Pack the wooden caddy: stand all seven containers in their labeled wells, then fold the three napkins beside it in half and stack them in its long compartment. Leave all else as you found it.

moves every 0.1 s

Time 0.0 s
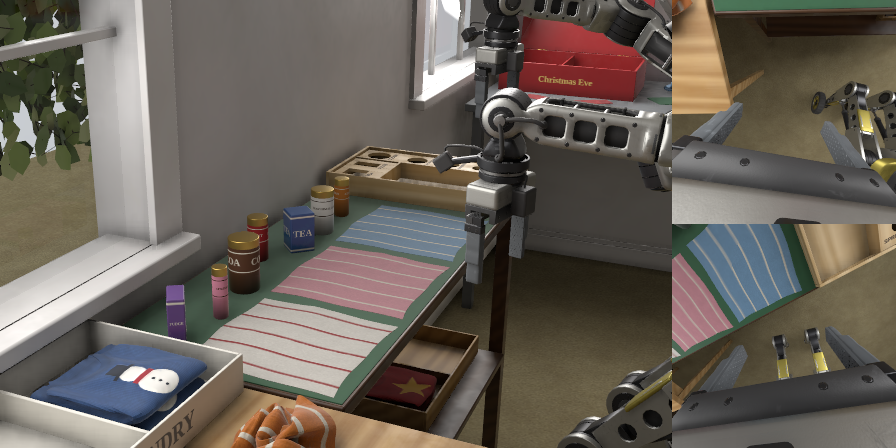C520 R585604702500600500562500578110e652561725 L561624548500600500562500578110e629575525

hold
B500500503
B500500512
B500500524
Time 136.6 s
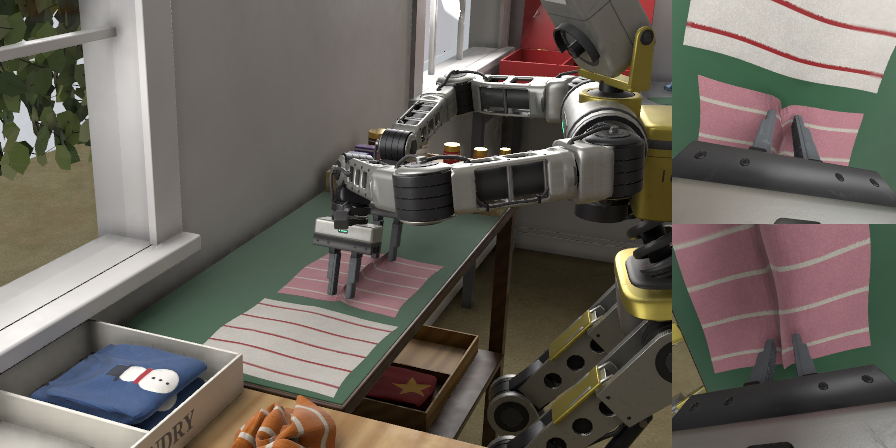C520 R529668664489597478410500543023e570602738 L508668621489597478410500543024e537602566

R500504501501500499494 L499504500500500500494
hold
R500504501501500500493 L500504499500500500493
R500504501500500500500
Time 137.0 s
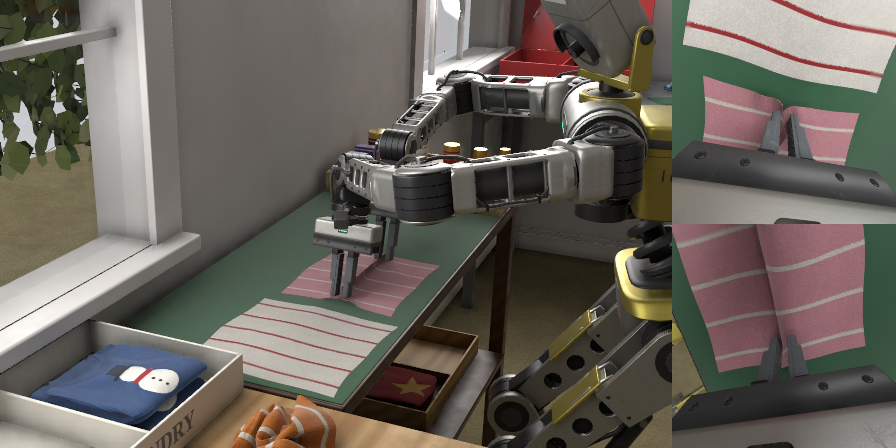C520 R529668664489597478410499543011e570602738 L508668621489597478410500543012e537602566

R500504501500500499496 L500504499500500500496
hold
hold
R500504501500500500497 L499504500500500499497
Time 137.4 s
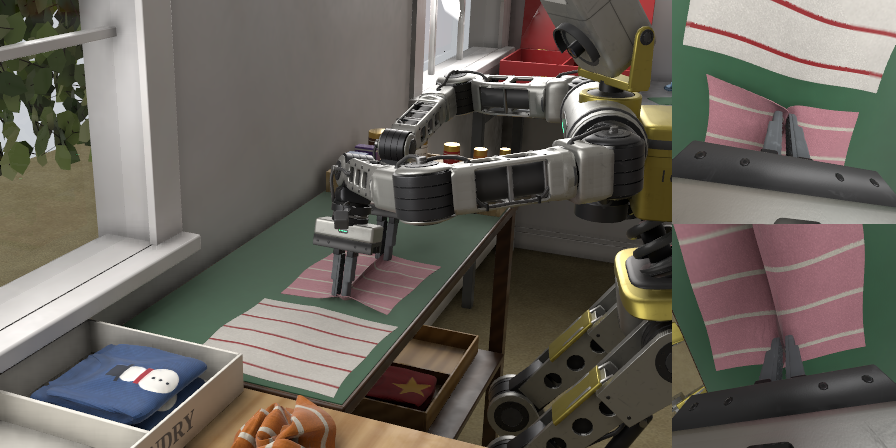C520 R529668664489597478410500543002e570602738 L508668621489597478410500543005e537602566

hold
hold
hold
R500504501501500499497 L499504499500500500497
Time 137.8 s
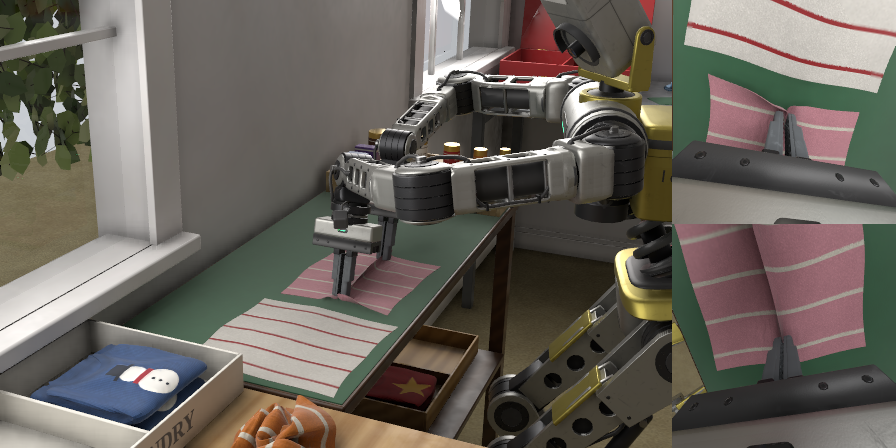C520 R529668664489597478410500543002e570602738 L508668621490597478410500543004e537602566

hold
L499505499
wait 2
R500497501 L499498499
R500490501 L499491499
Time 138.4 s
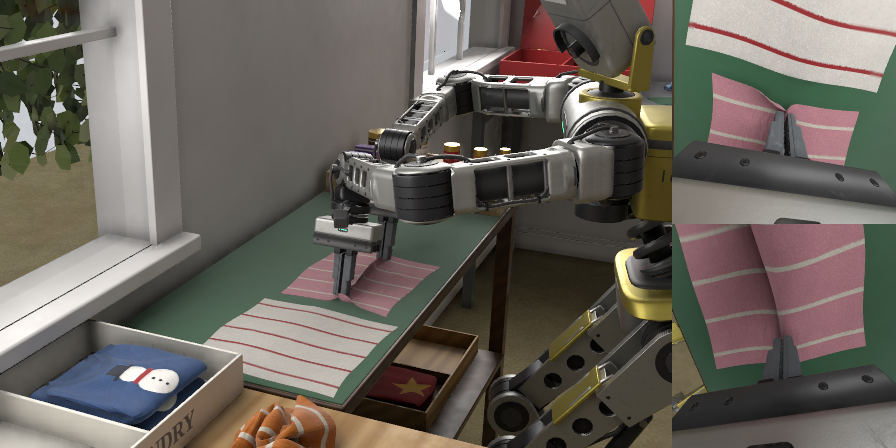C520 R529668664490597478410500543002e570602738 L508667622490597478410501543002e537602566

R500482501 L499485498
R500478501 L499479499
R500478501 L499477499
R500478500e501486501 L499477499e500493499
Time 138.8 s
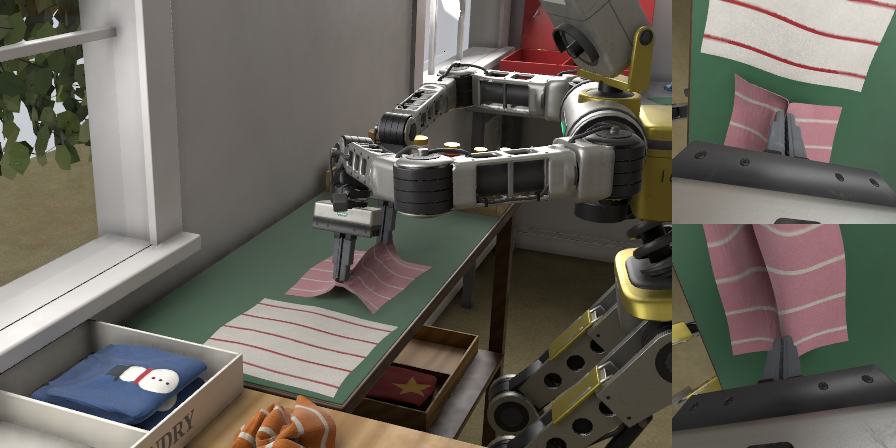C520 R528659664490597478410500543002e570598739 L508659622490597479410500543002e537599565

R501478500e500490499 L500478499e500486499
R501478501e502488502 L500478499
R500478501e502486502 L500477500
R500478500 L500478499
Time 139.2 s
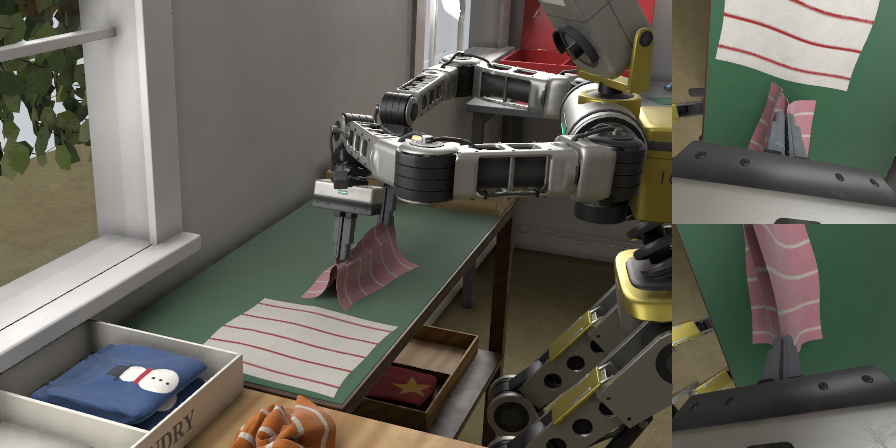C520 R529649665489597478410500543002e571592739 L508649622490597479410500543002e537594565

R500477500500501500500 L499477499
R500477500500502500500 L497477500500502500500
R500476499500504500500 L494476502500504500500
R500476498501506500500 L491476503499506501500
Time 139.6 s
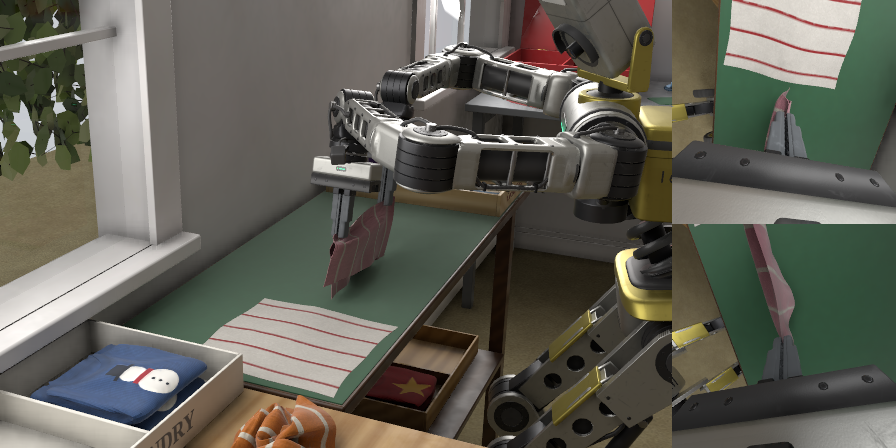C520 R529639664488597478411500546002e571588739 L507639622489597479411500546002e537589566

R500476498501508500500 L488476503499508501500
R500477497500509500500 L487476504500509500500
R500478497500508500500 L487477504500509500500e500486508
R500480497500508499500 L488480504499508500500e502482507
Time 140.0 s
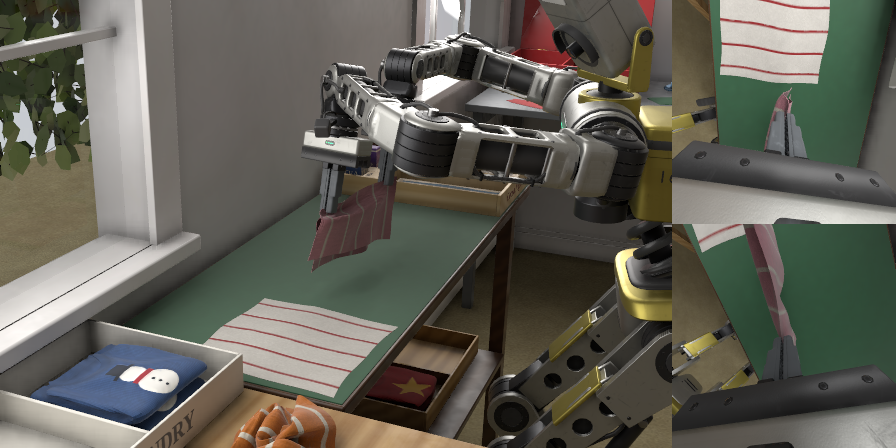C520 R528629663486597480418500557002e571582737 L501628624487597480418500557002e537584569

R500484498500506499500 L491485503500506501500e502483506
R500489499500504500500 L493489502500504501500e502488503
L496494501
R501499500
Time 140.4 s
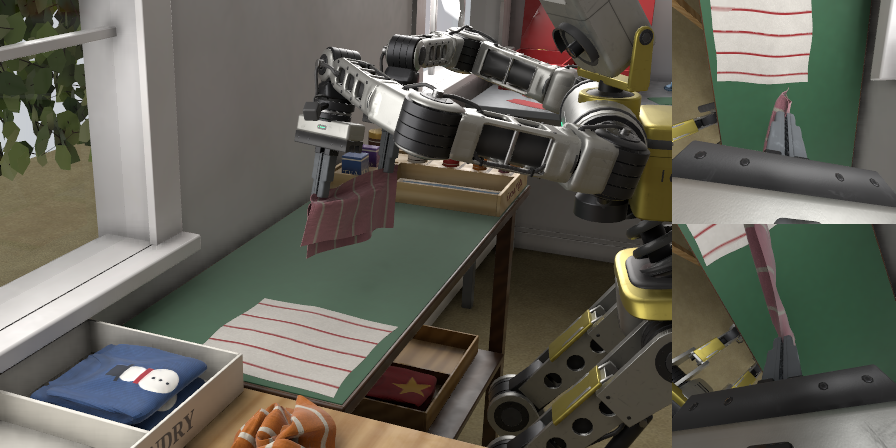C520 R528623662485597481422500562002e571579736 L499623625485597481422500562002e538578570

hold
hold
hold
hold
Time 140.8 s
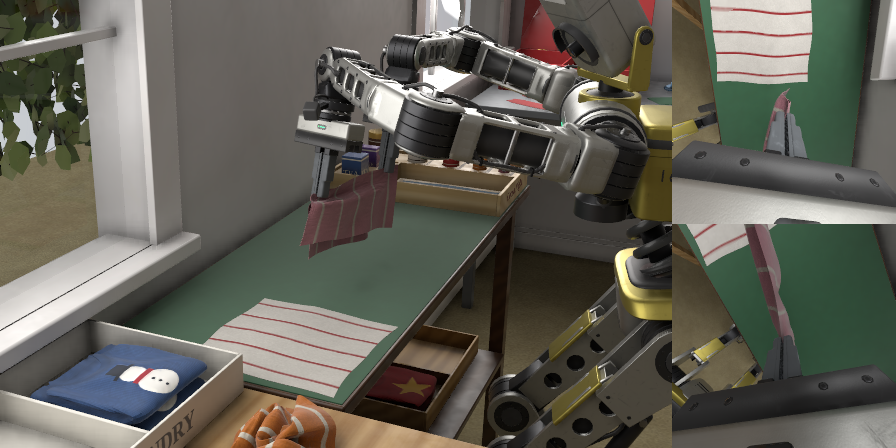C520 R528623662485597481422500562002e571579736 L499623625485597481422500562002e538578570

hold
hold
hold
hold
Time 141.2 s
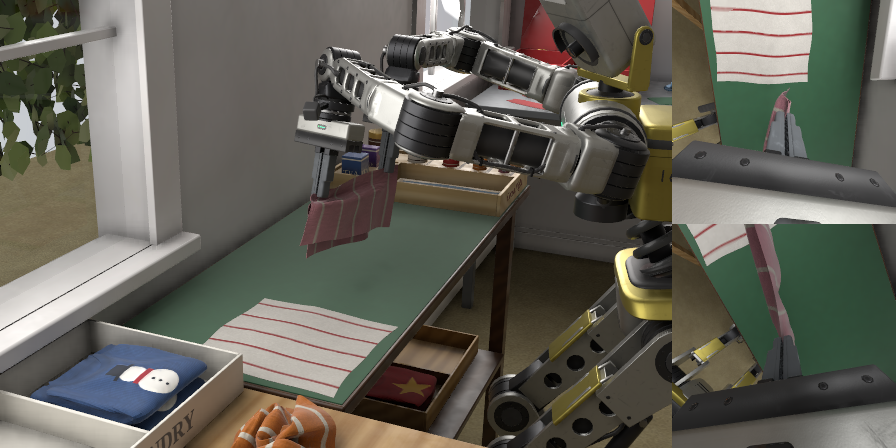C520 R528623662485597481422500562002e571579736 L499623625485597481422500562002e538578570

hold
hold
hold
hold
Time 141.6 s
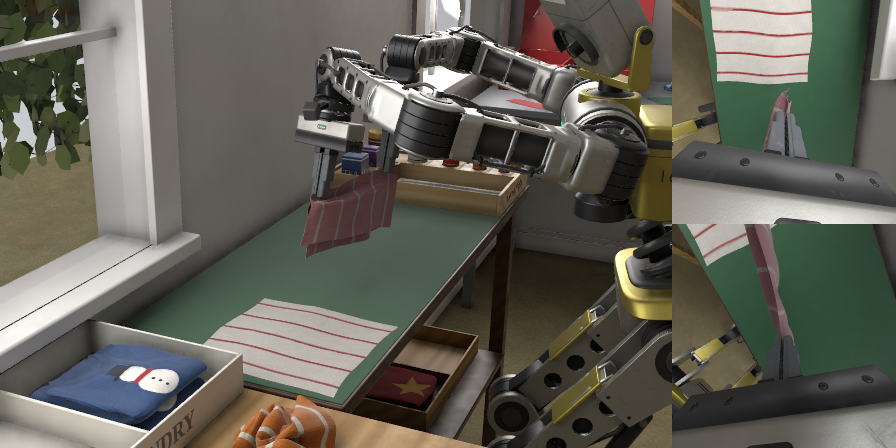C520 R528623662485597481422500562002e571579736 L499623625485597481422500562002e538578570

hold
B500500498
B500500492
B500500484
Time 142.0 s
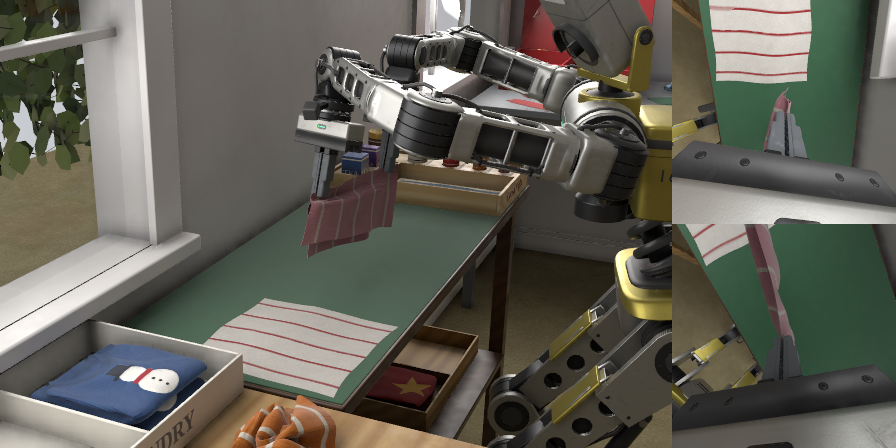C520 R529623663484597481422500563002e572579736 L498623626485597482422500563002e537578571

B500500475
R500501502 B500500467
L500501500500501500500 B500500459
B500500452
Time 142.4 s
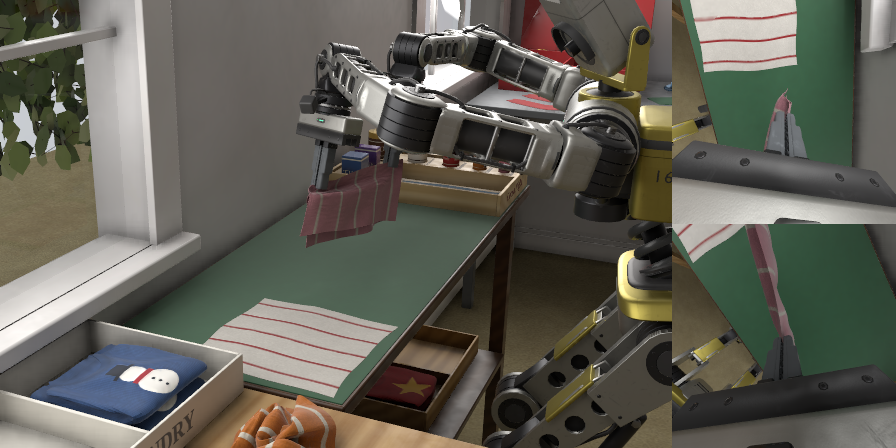C520 R532623673483597482429500570002e582579742 L498623639483597483429500571002e531579581

L500501500 B500500445
R501500501 L500501501 B500500439
B500500434
R501501501500501500500 B500500429
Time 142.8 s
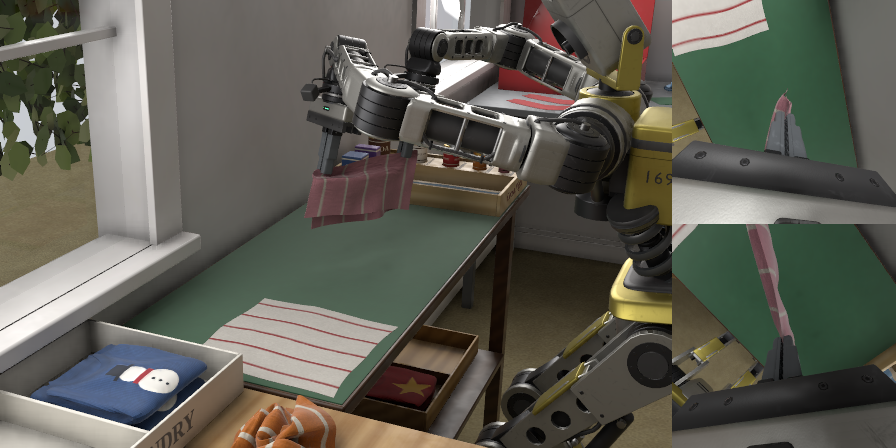C520 R540623691480597486443500582002e602579749 L501623664480597487443500582002e523579600

B500500425
B500500422
B500500420
B500500419
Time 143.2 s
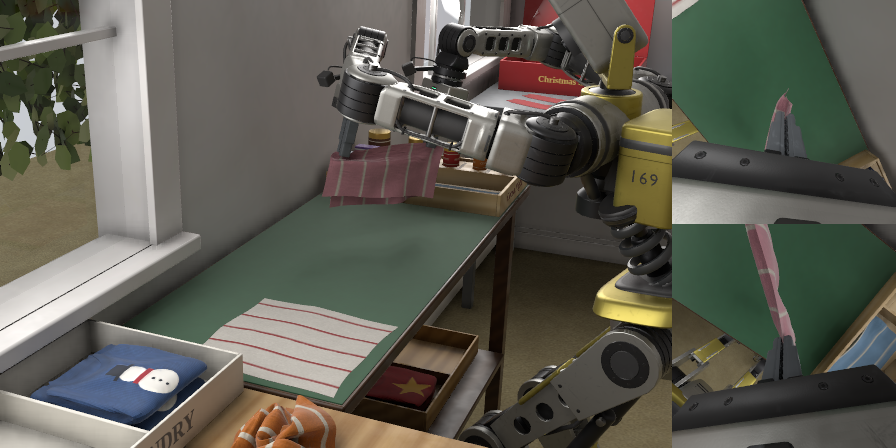C520 R555624711477597491464500593002e629579753 L511623694478597492464500593002e517579627

B500500418
B500500419
B500500420
B500500422
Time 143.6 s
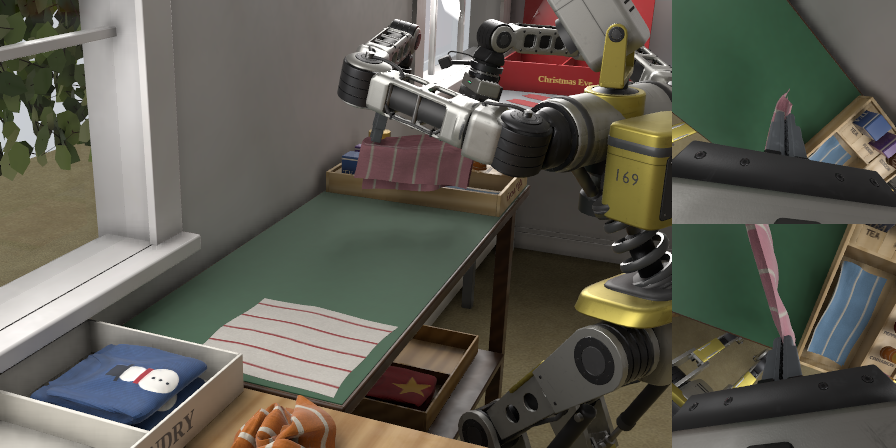C520 R576624727475597497488500599002e658579750 L529623722476597497488500599002e518579655

R501499500500500499500 B500500425
B500500430
B500500435
R500500500 B500500440
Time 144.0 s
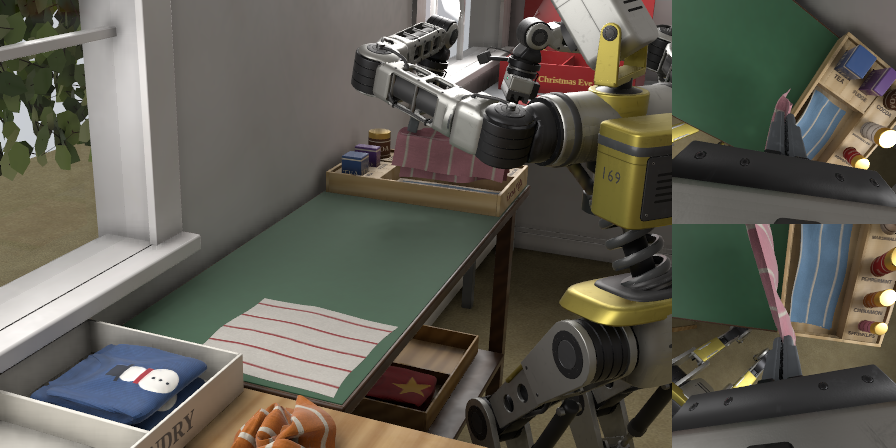C520 R597623737475597502510500599002e682579742 L549623742476597503510500599002e525579679

B500500446
B500500453
B500500460
B500500468
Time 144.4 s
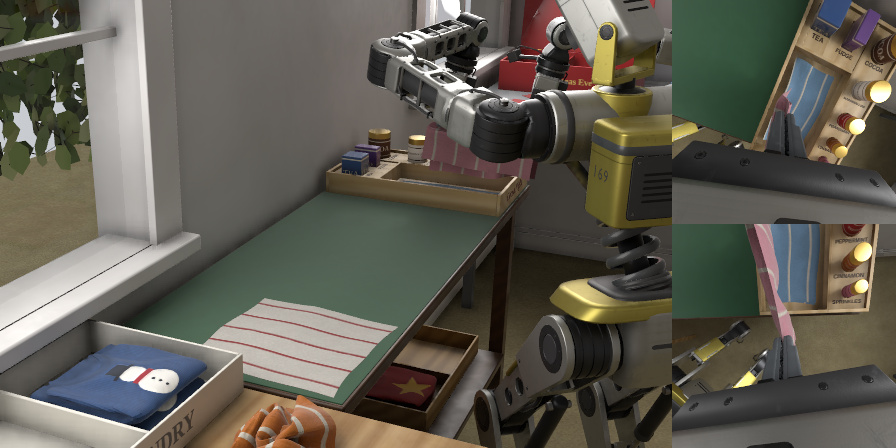C520 R613623741476597506526500597002e699579732 L567623754477597506526500597002e534579697

L498500500 B500500476
R499500499 B500500485
L498500499 B500500493
hold
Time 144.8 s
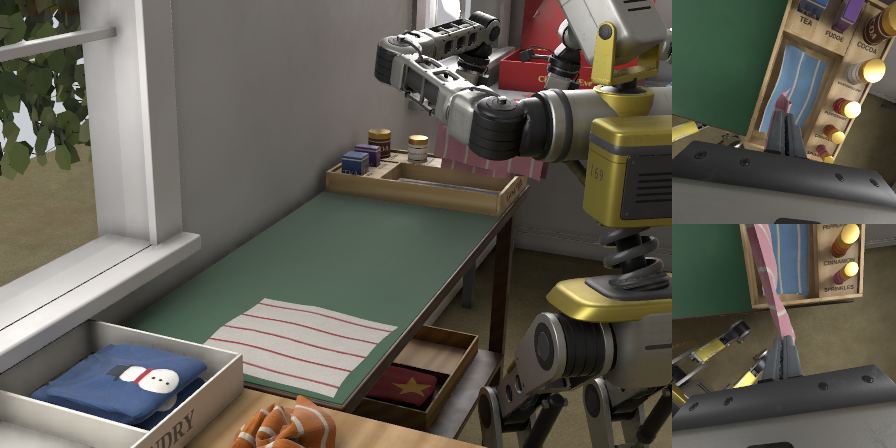C520 R617623742476597507530500595002e701579730 L572623756477597507530500595002e535579700

R500500500 L499501500
hold
hold
hold
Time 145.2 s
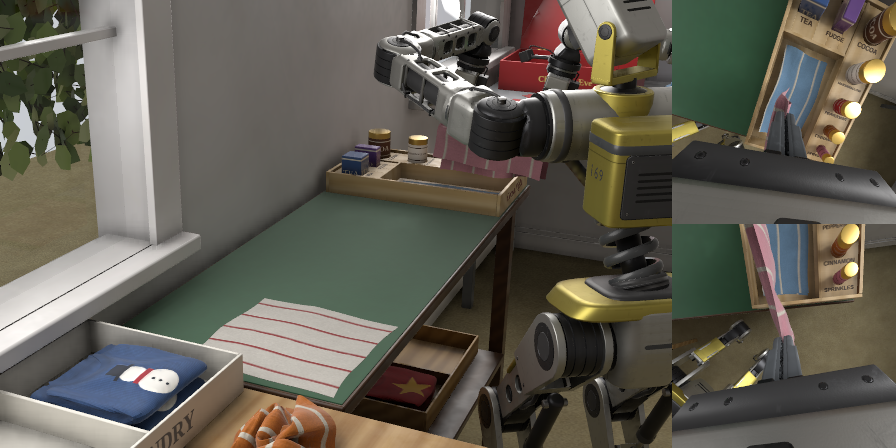C520 R617623742477597507530500596002e701579730 L571623756477597507530500595002e535579699

R500500500 L500500500
hold
hold
hold
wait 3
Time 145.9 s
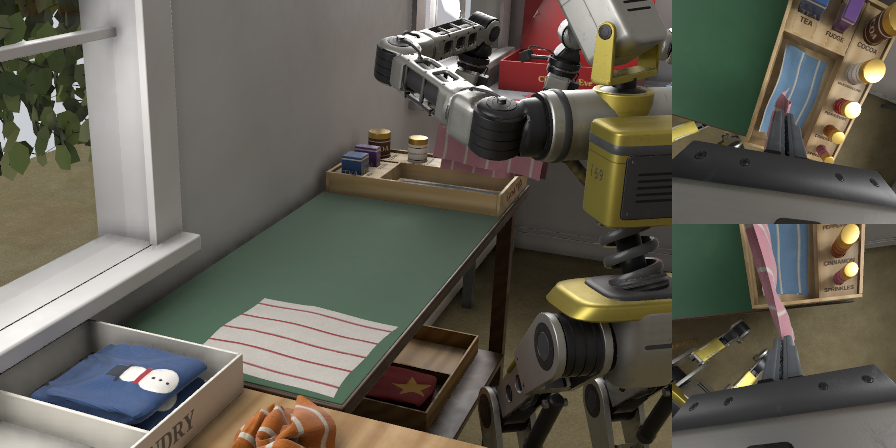C520 R617623742477597507530500596002e701579730 L572623756477597507530500595002e535579700

R496500503501501500500 L496500504501501500500
R492500506501502500500 L491500508501502500500
R488500508501502499500 L487500512501502499500
R485500510502503499500 L485500514502503499500
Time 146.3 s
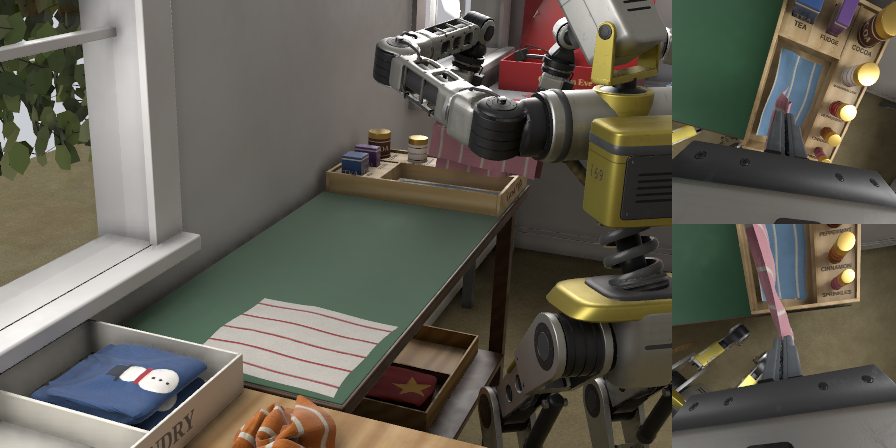C520 R614624744477597509532499595002e697579730 L568623759479597509532498595002e534579699

R482500512503504499500 L483500517503504500500
R480500514503504499500 L480500520504504500500
R478500516503504498500 L478501522504504500500
R476500517504505498500 L477501523504505499500
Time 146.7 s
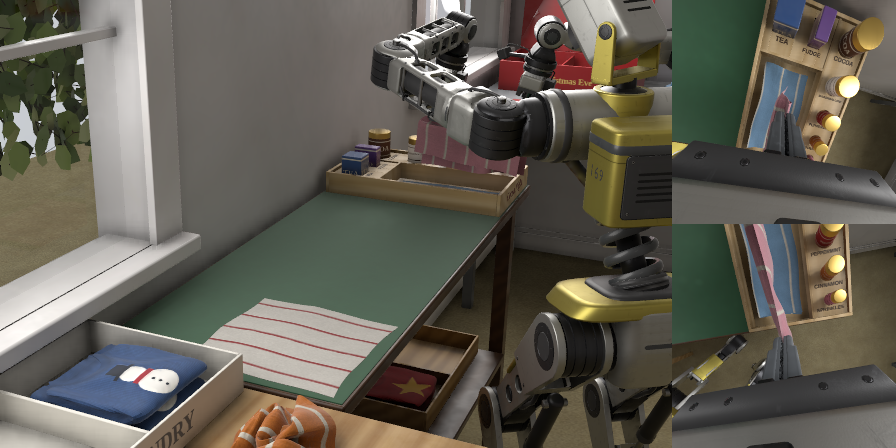C520 R604624751480597515538494592002e684578731 L559624769481597515538493592002e533581699

R476500517504505498500 L478501524504505499500
R478502518504505499500 L479502523504504499500
R485506519504504499500 L486506523503504500500
R492511519503503498500 L493510521503503500500
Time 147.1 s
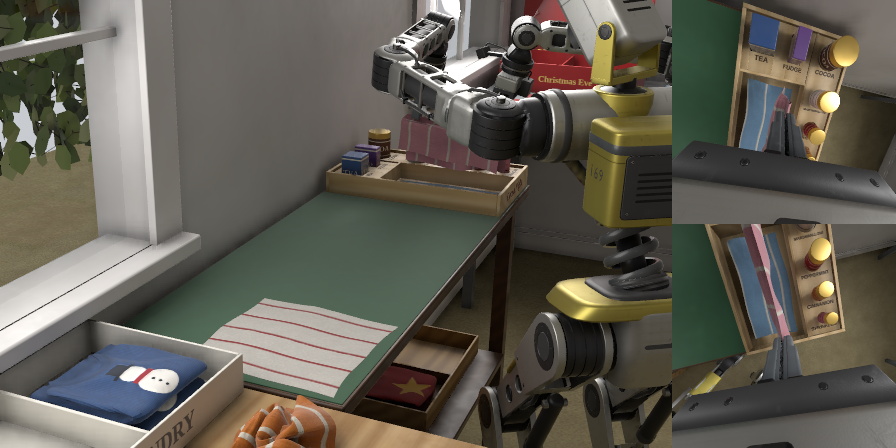C520 R596625758483596521543489590002e676578731 L552625777484597520543489589002e535583700

R499513517503502498500e492504500 L500513518503502500500
R504513514e500503501 L503513515503501499500
R506513512502501499500 L505512512503500499500
R506512511502501499500 L505512511
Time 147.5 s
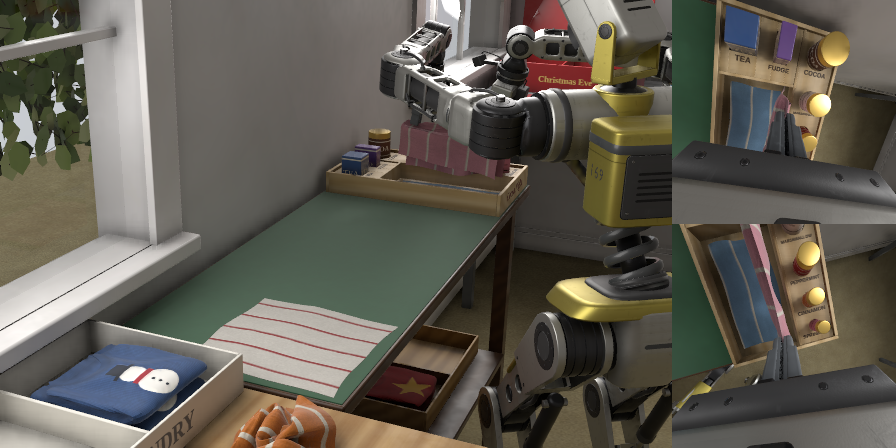C520 R596630764485596524544485588002e674580731 L553630784485596524544485588002e538586703

R505510509 L504510509502500500500
R504507506 L503507506
R502503503 L501503503
hold
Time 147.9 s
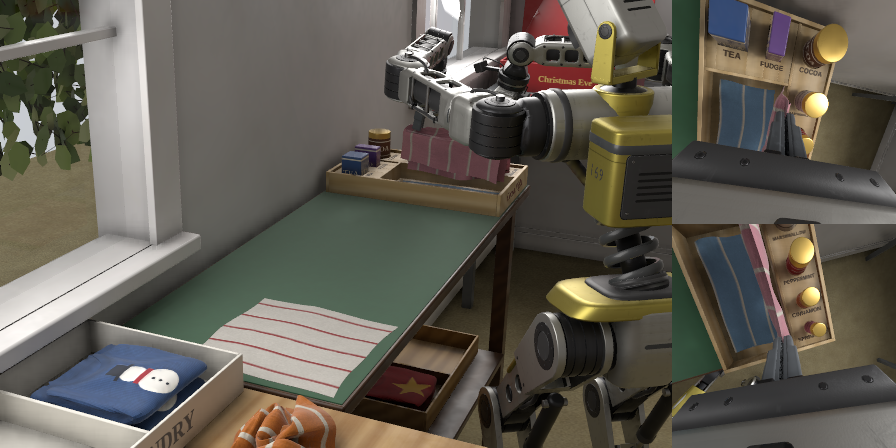C520 R598634767485596525545484588002e675582732 L554634787486596525544483588002e540588704

hold
hold
hold
hold
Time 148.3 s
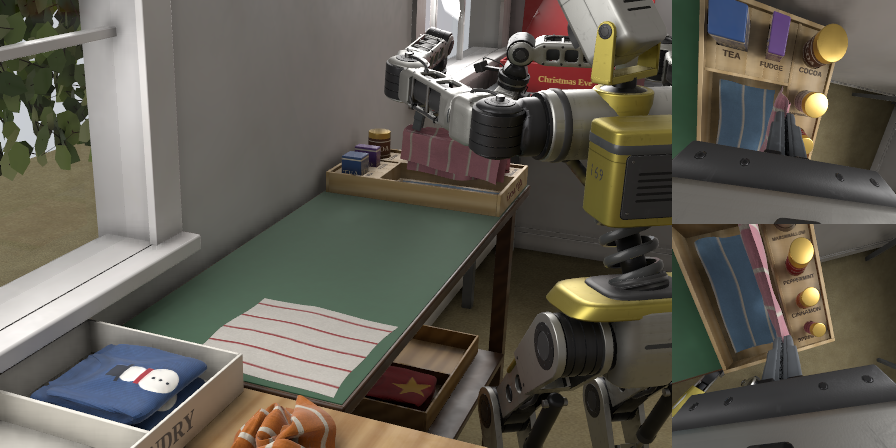C520 R598633767485596525545484588002e675582732 L554634787486596526544483588002e540588704

R501500500
hold
hold
hold
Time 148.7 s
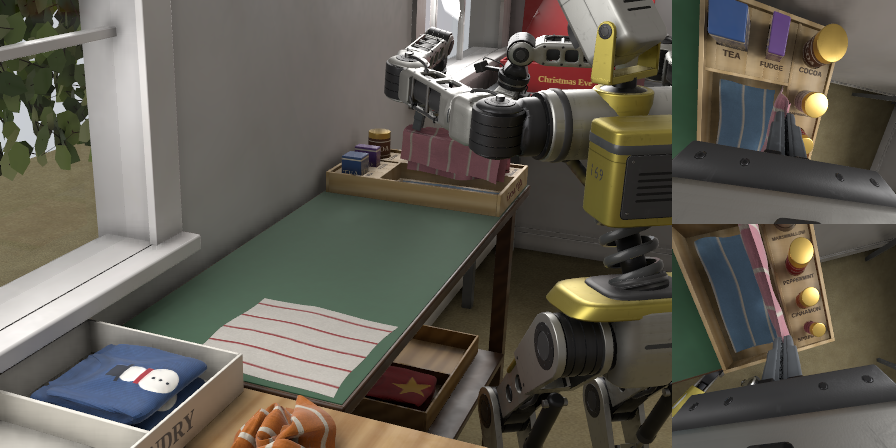C520 R598633767485596525544484588002e675582732 L554633787486596526544483588002e540588704

hold
R498500495 L497500495499500501500
R496499490499500501500 L495501490498500501500e492496495
R494499485498500501500 L493501486498500501500
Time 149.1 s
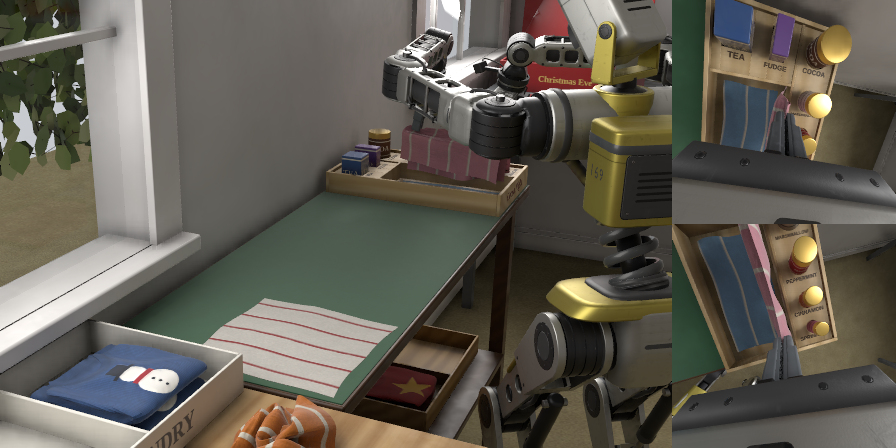C520 R597633765485596525545484588002e675582732 L553634785485596524545485588002e539587703

R493499483497499501500 L492501483497499501500
R491499480496499501500 L491501481496499502500
R491499479496499501500 L490502479496499502500
R491499479496499501500 L490502479496499502500
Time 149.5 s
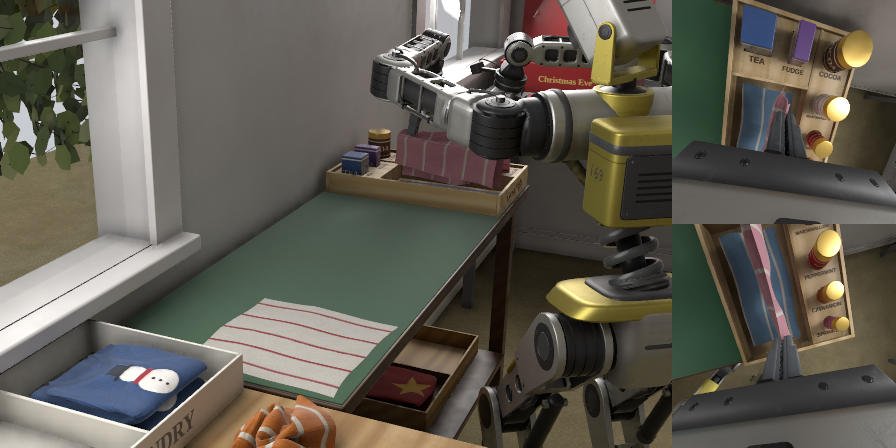C520 R593633757483596520544490589002e674582732 L550634777483597519544490589002e532587699

R491500480496499502500e497497499 L490502479496499502500
R492500481496499502500 L491502480496499502500
R492500482496499501500 L491502482496499502500
R492500483496500501500 L491503483496499502500
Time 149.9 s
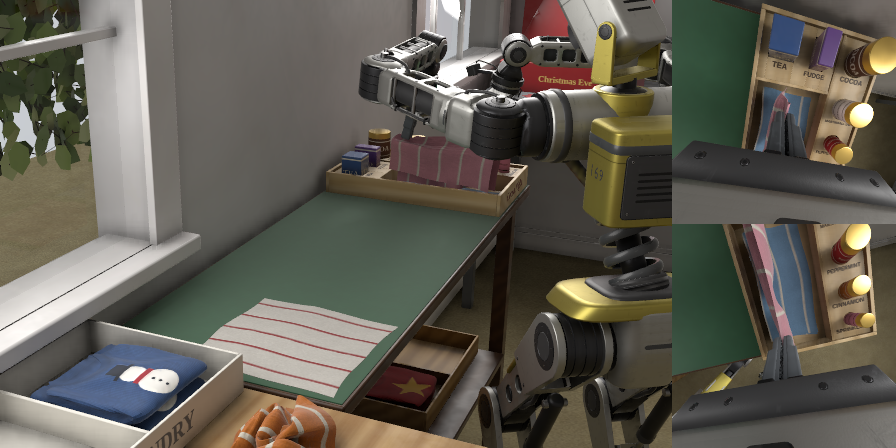C520 R589633748480597514543496590002e672581731 L546635768480597514543496590002e527587695

R493501484497499501500 L492503484497499502500
R494501485497499502500 L492503484497499502500
R494501486496499502500 L492503485496499502500
R494501486496499501500 L492503486496499502500
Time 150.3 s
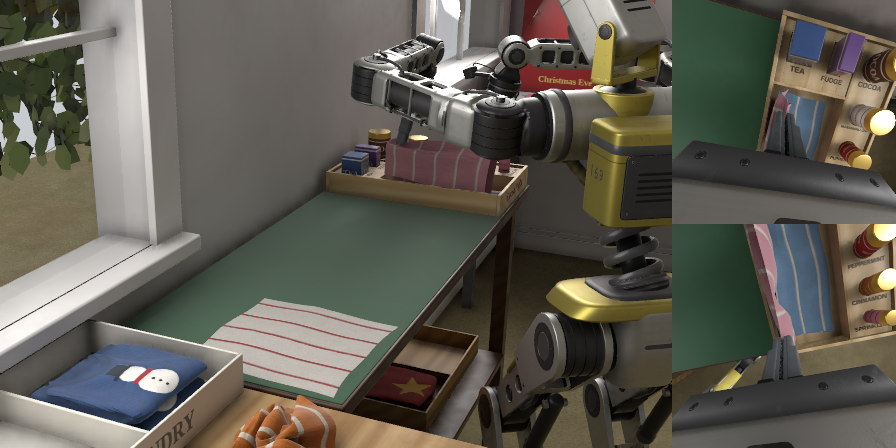C520 R586633742477597509541501591002e671583731 L543636762478597509541501591002e523587692

R494502487497499501500 L493503487497500502500e495497495
R496504491 L495506491498500501500
R499505496499500500500 L498508496
R500506499 L499510499
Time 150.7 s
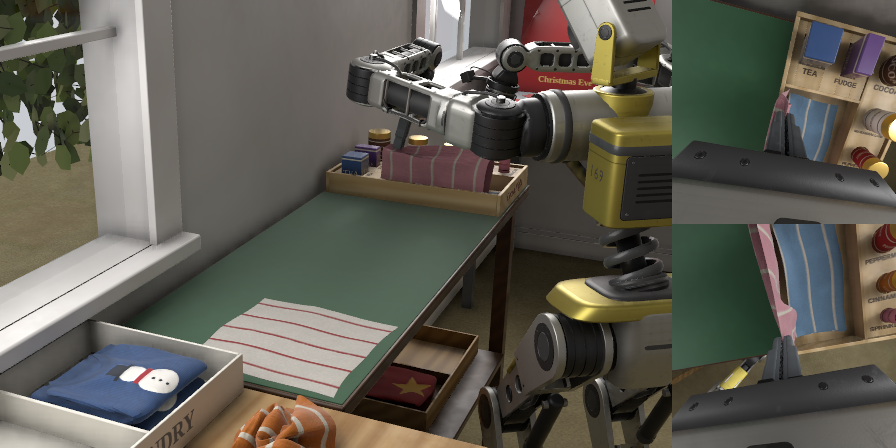C520 R584635738476597506541504591002e669584731 L541638758477597506541505591002e522587690

R501505500 L499510500
R501505501 L499510500
R501505501 L499509500
R501505501 L499509500
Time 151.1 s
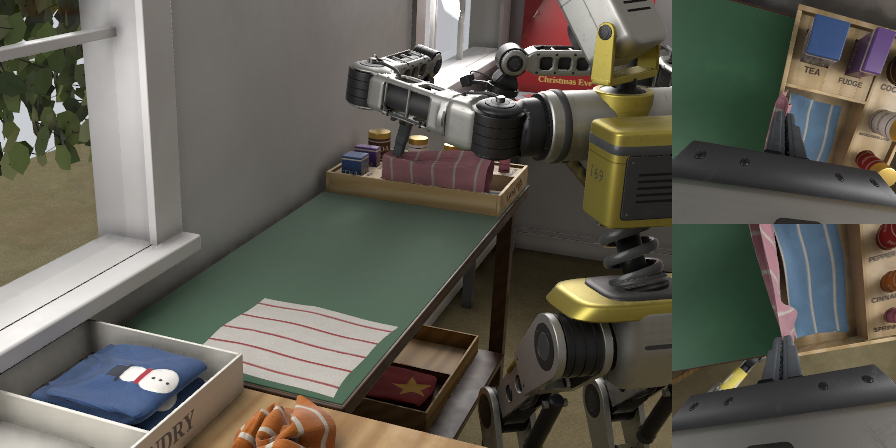C520 R584637738476597506541505591002e669585732 L541642758477597506541505591002e521589690

R501504500 L499508501
L499505501
hold
R501500501 L499501500
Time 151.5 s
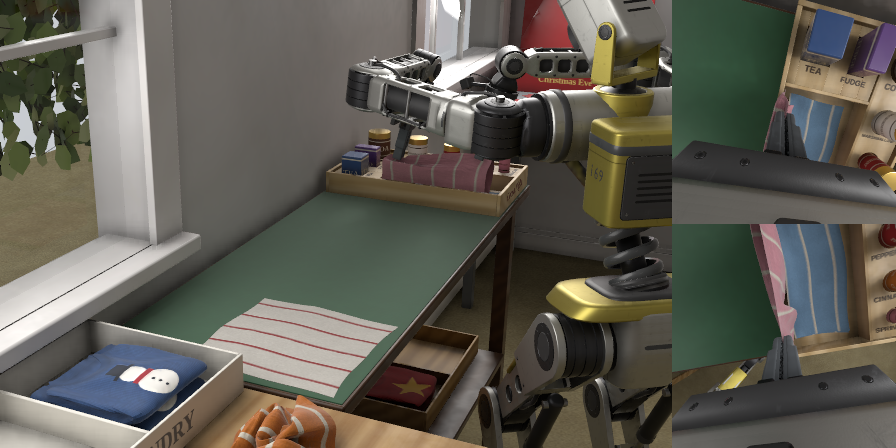C520 R584638738476597506541505591002e669586732 L541644758477597506541505591002e521589691

hold
hold
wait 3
R503503505 L501504504
R506506510 L503508509501500501500
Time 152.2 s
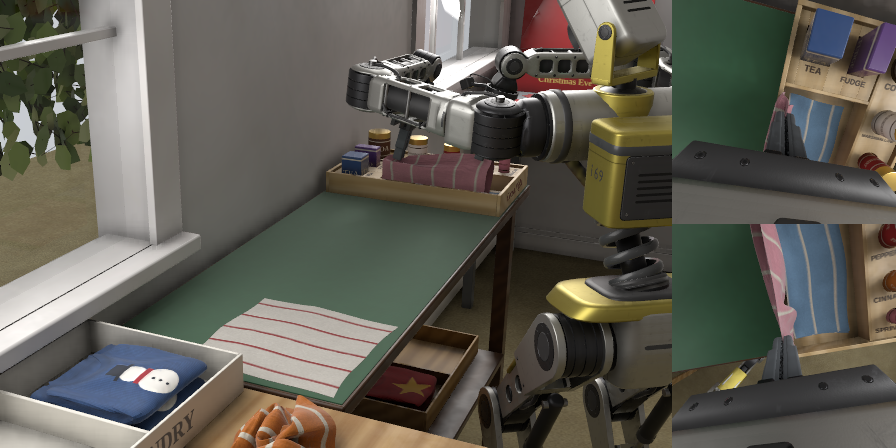C520 R584639739476597506541505591002e670586732 L541644759477597506541504591002e522590691

R507508513 L504510512
R507509512501500499500 L504510512501500501500
R507511512 L504511512
R508512513 L504511512501500501500
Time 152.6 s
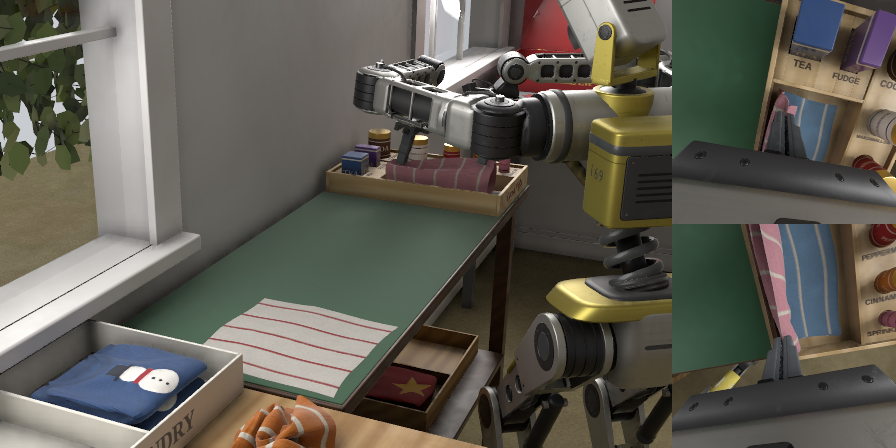C520 R587643744476597507540504591002e672589732 L544649764476597506541504591002e526592695

R508512513501501499500 L504510512
R507512513e503504501 L503510511
R507513513e503504501 L503510510501500500500
R508513513e505505501 L503510510
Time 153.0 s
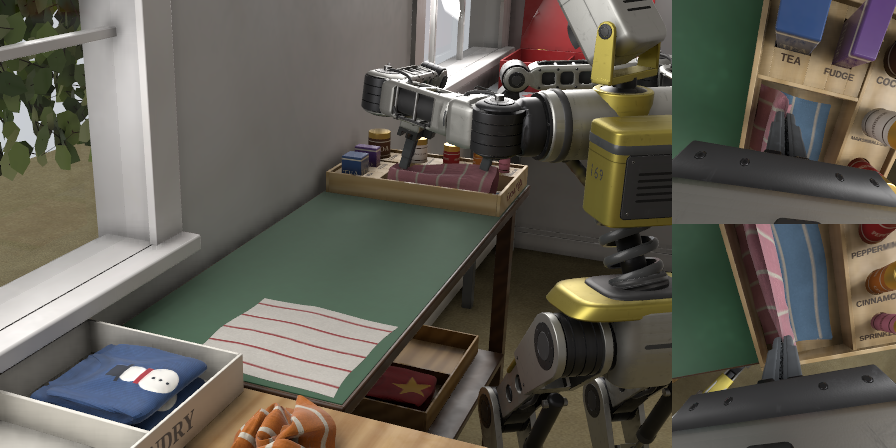C520 R589648749477597508541503591002e673591733 L546652768477597507541503591002e530594698

R508513513 L504511511
R507513513501500500500 L504511511501501501500
R507513512 L504511512
R507513512501501499500 L504511512501500500500
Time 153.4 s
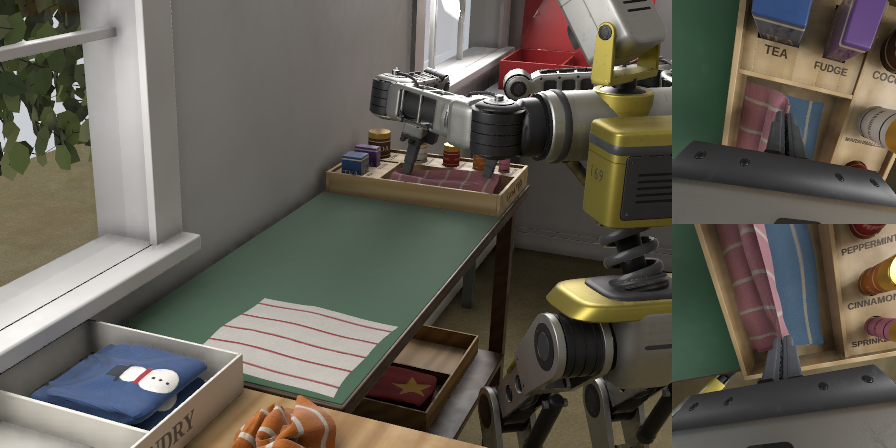C520 R592654755477597509541502591002e675595733 L548657774477597508541502591002e536597702

R507514513 L504510510501500500500
R507514512501500499500 L503509509
R507513512 L503509510
R507513512 L504509510501500500500
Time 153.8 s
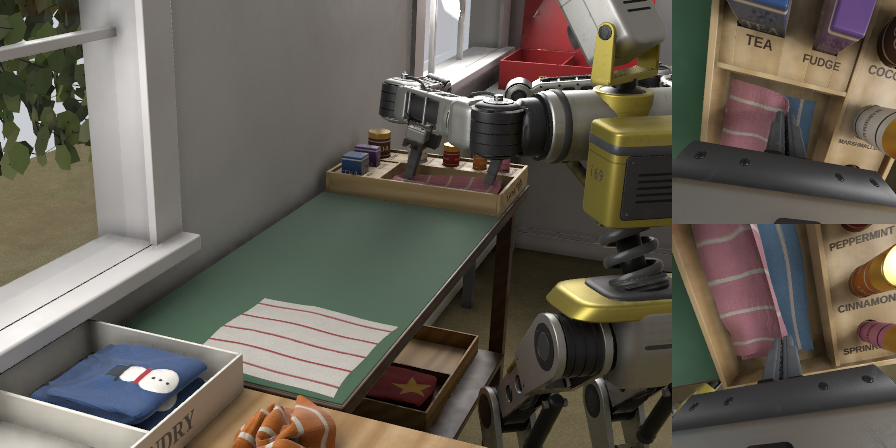C520 R594659759477597510541501591002e675597733 L550661777477597509541501591002e539599704

R507511510 L503507508
R505508507 L502505506
R504504505 L501503504
hold
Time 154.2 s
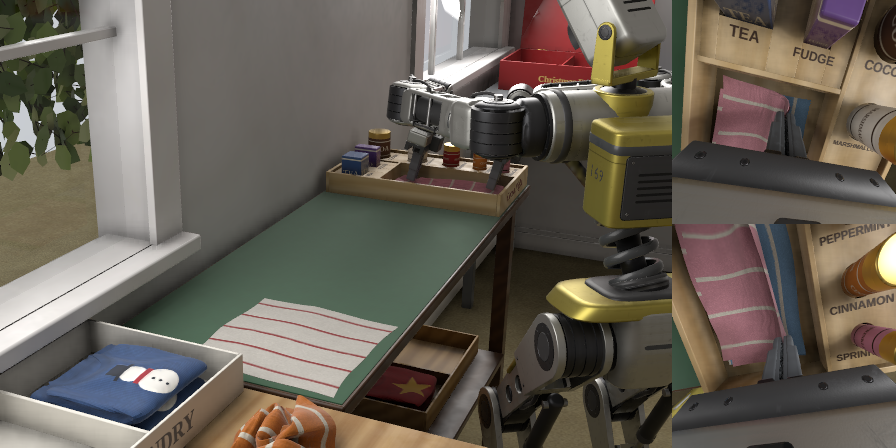C520 R596662762477597510541501591002e676599733 L551663780478597510541500591002e542601706

R502501501
hold
hold
L500501502
